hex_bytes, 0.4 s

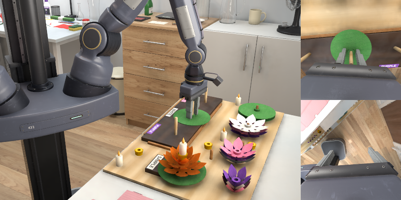R -522 302 523, 0 100 0, -87 0 -49, 110. L 152 547 1074, 0 100 0, -62 0 -78, 31. Base. Camera 585, 0 42 91, 100 0 0

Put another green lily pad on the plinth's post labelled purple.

8008008008008008000008127E24AA800800800B10800800800
